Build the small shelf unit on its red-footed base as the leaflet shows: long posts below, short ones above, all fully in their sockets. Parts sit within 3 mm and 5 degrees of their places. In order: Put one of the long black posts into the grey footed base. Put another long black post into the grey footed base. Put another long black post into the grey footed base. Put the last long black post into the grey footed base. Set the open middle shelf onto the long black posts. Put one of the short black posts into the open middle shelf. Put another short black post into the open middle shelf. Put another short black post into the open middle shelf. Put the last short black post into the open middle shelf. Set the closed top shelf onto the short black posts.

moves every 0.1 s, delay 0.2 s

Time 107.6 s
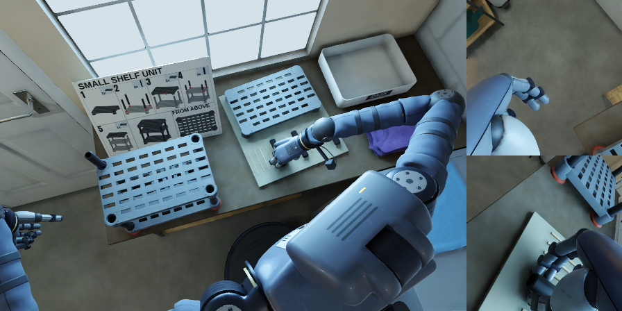C571 R545764337496599510407500462019t515529625i524563626m507563626r490540566l478539559e642688350 L382704275545588514584453526072t515497624i524410625m506410625r490460566l479461560e419665204

Rt501516496i498495498m499496498r500500497l501500497
Rt502518495i499492498m499494497
Rt502516496r500500497l501500497
Ri499491497m500493497r500500497l501501498
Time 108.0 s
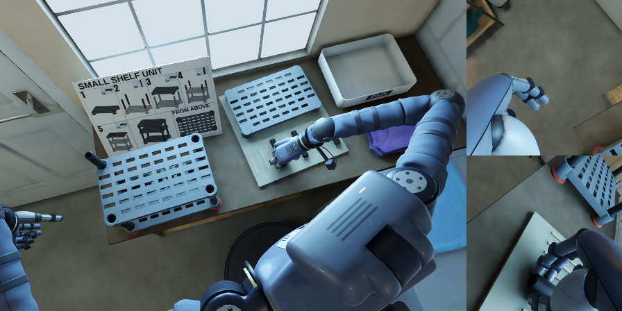C571 R545764337496599510407500462017t515530624i524562626m506563625r490540564l479539557e642689350 L382704275545588514584453526072t515497624i524410625m506410625r490460566l479461560e419665204

Rl501501498
Rr500500497l500500498
hold
Rr500501497l500500498
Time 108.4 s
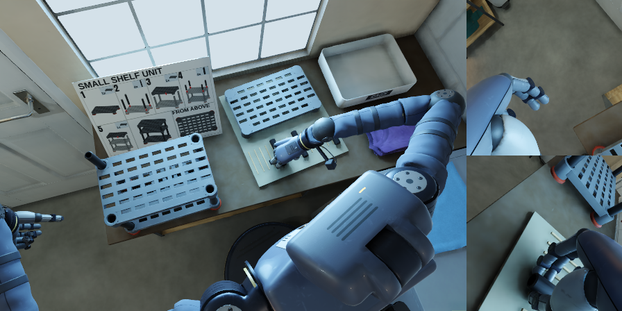C571 R545764337496599510407500462017t515530625i524562626m506562625r490540561l479540555e642689350 L382704275545588514584453526072t515497624i524410625m506410625r490460566l479461560e419665204

hold
hold
R500501500r500501498l500501499
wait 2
R500492500m500494498r500501499l500501499
R499481500
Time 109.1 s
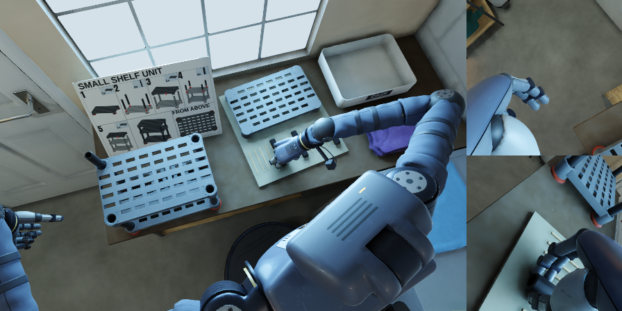C571 R545764337496599510407500462017t515530625i524562625m506562625r490542557l478541552e642689350 L382704275545588514584453526072t515497624i524410625m506410625r490460566l479461560e419665204

R493468499497501500500
R485459497494502501500e493488507
R476457494490504501500e485490512
R469458492487505500500e478494516
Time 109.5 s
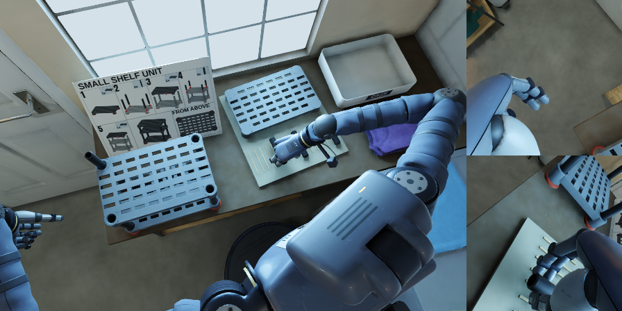C571 R544757337496600508407500463017t515530625i524561625m507563625r490542556l478542551e643686351 L382704275545588514584453526072t515497624i524410625m506410625r490460566l479461560e419665204

R466460492486506500500e474496517
R466459492486506501500e473496515
R467459492485506501500e473495514
R467459491485506501500 L501500500
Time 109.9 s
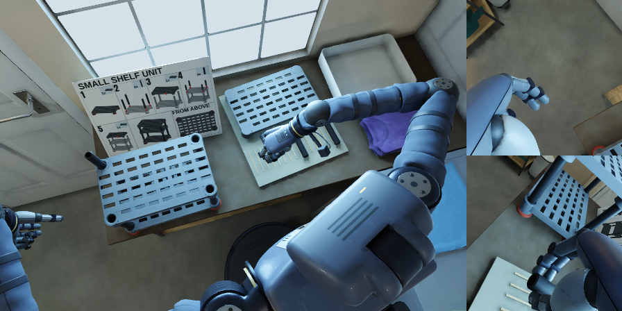C571 R532739333496600492405493470017t515530625i524561625m507563625r490543556l478542551e634683357 L382704275545588514584453526072t515497624i524410625m506410625r490460566l479461560e419665204

R467460491486506500500
R466460491486506500500
R465461491486506501500
R465462490486506501500
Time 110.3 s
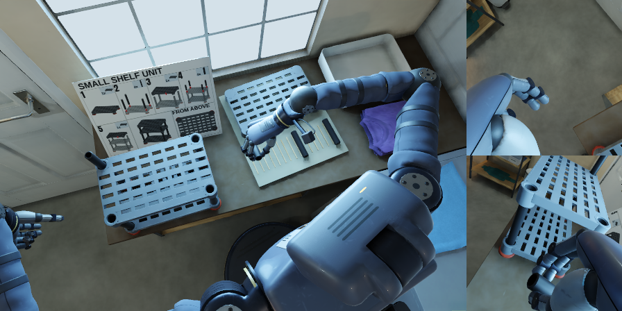C571 R517721329493596471403487481017t515530625i524561625m507563625r490543556l478542551e622681362 L382704275545588514584453526072t515497624i524410625m506410625r490460566l479461560e419665204

R463465488485506501500e468492508
R461468487484507501500
R459472485484507501500
R458475483484507501500
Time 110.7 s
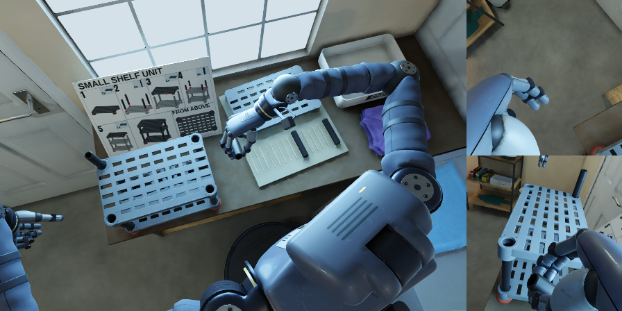C571 R502705324490587452402484492017t515530625i524561625m507563625r490543556l478542551e608678366 L382704275545588514584453526072t515497624i524410625m506410625r490460566l479461560e419665204

R456479481484507501500
R456483480485507501500e460499498
R455488478485507501500e460499496
R454491477485507501500
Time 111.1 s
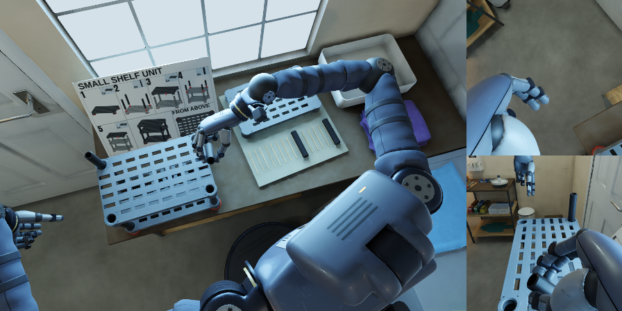C571 R484694316484574434402483506017t515530625i524561625m507563625r490543556l478542551e592678367 L382704275545588514584453526072t515497624i524410625m506410625r490460566l479461560e419665204

R454494477484507501500
R454496476484507501500
R454497476485507501500e460504486
R453497476485508501500e460501484
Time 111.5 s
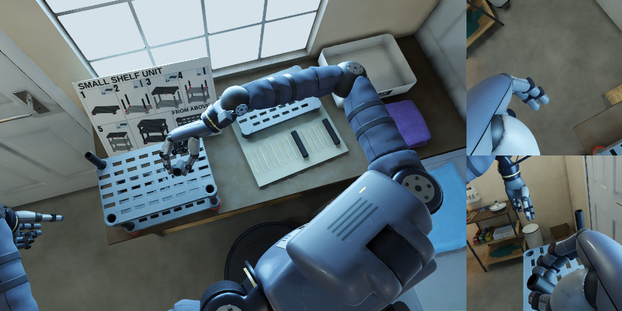C571 R464688306476557421403486519017t515530625i524561625m507563625r490543556l478542551e574679364 L382704275545588514584453526072t515497624i524410625m506410625r490460566l479461560e419665204

R453497476485508501500e460502481
R454498475485507501500e460502478
R454498475485507501500
R454499476485507501500
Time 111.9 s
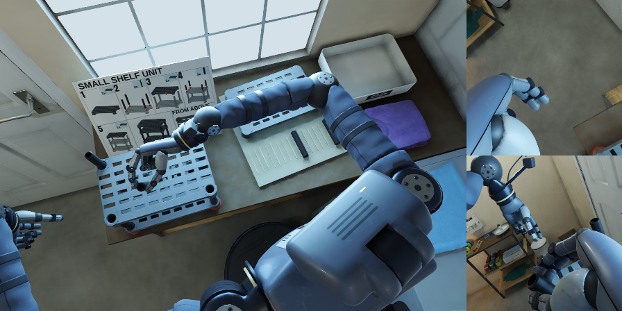C571 R444686295468538413405491531017t515530625i524561625m507563625r490543556l478542551e557681357 L382704275545588514584453526072t515497624i524410625m506410625r490460566l479461560e419665204

R458504478486507501500
R464511482488506501500
R478516489493504501500
R491518497 L501499500
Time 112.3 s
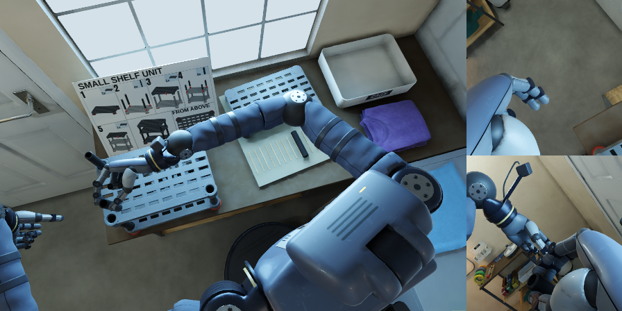C571 R422685283459516410409499541017t515530625i524561625m507563625r490543556l478542551e538687342 L382704275545588514584453526072t515497624i524410625m506410625r490460566l479461560e419665204

R498512502
R501505502500501500500
Rt503516495
R500500500
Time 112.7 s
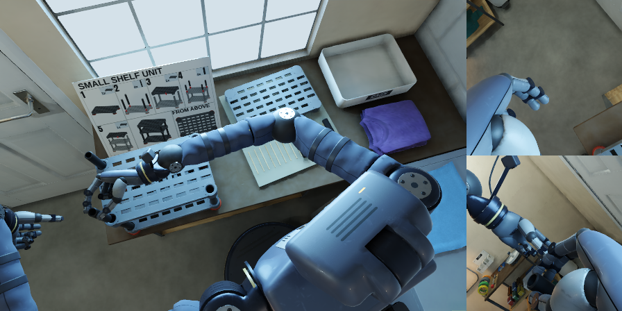C571 R418691281457512411410500544017t515530625i524561625m507563625r490543556l478542551e537692338 L382704275545588514584453526072t515497624i524410625m506410625r490460566l479461560e419665204

hold
hold
R501504501500500499500
R501508501501500498500
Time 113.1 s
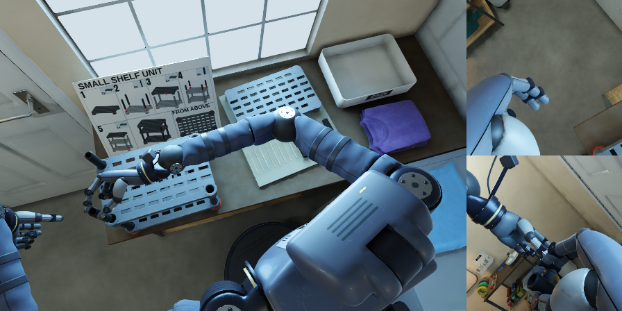C571 R418691281456512411410500544016t516531625i524562625m507563625r490543556l478542551e537691339 L382704275545588514584453526072t515497624i524410625m506410625r490460566l479461560e419665204

R501510501
R500510500
R500510500
R501510500
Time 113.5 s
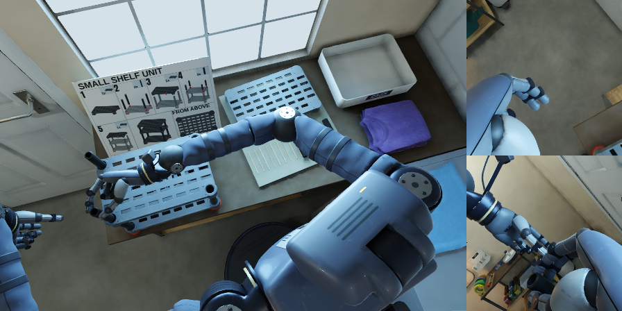C571 R418694282456513411410501544016t516531625i524562625m507563625r490543556l478542551e537692339 L382704275545588514584453526072t515497624i524410625m506410625r490460566l479461560e419665204

R501508500
R500506500
R500503500
hold
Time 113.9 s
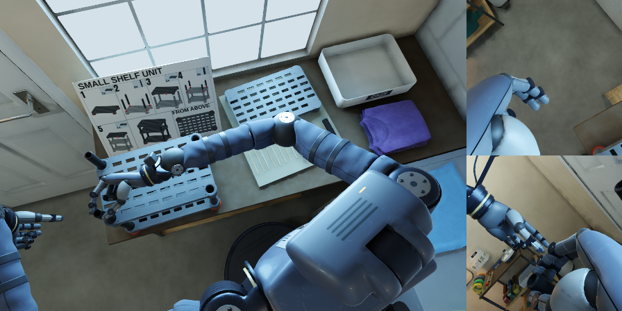C571 R418698282456513411410501544016t516531625i524562625m507563625r490543556l478542551e537696337 L382704275545588514584453526072t515497624i524410625m506410625r490460566l479461560e419665204

hold
Rt501508498i499496499m499496499
R500500500t499500500i500499500m500499500
Rt500498500i500501500m500501500
R501499501t500498500i500503500m500503500
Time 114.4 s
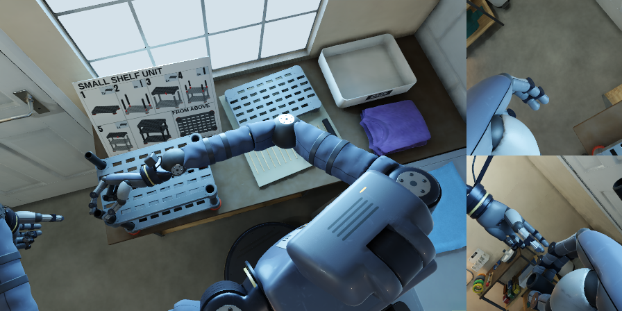C571 R418698282456513411410501544017t516530625i525562626m507563625r490543556l478542551e537697337 L382704275545588514584453526072t515497624i524410625m506410625r490460566l479461560e419665204

R504496508t500497500i500504500m500504500e504496507
R509492516t500501500i500500499m500500499e509492514
R518487526501499500500t500498500i500503500m500502500r500498502l500499501e517490522
R527485533504498500500i499503500r500498506l501498505e525488528
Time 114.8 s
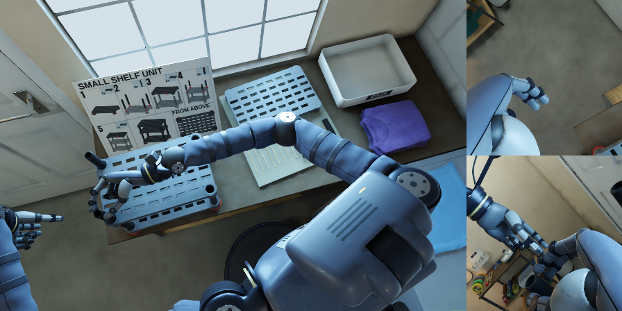C571 R419697284456513411410501544024t516527625i525566626m507566625r490543556l478542551e538696338 L382704275545588514584453526072t515497624i524410625m506410625r490460566l479461560e419665204

R537492532509496500500i499503500r500500505l500499504e532488531
R545500527513494500500t499499500r500500504l501498504
R550506523515493499500l501498503
R550508521516492499500r500500502l501499503
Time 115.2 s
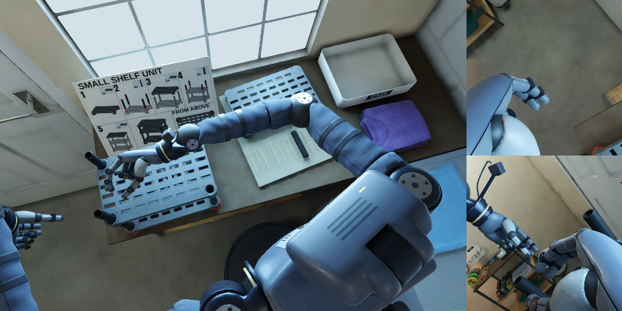C571 R432694296460522411409498541027t516526625i524568625m507567625r490541561l478540555e548691349 L382704275545588514584453526072t515497624i524410625m506410625r490460566l479461560e419665204

R550509521517492500500r500500502
R550510521517492500500
R550510521516492499500r500500502l500500502
R550510521516492499500
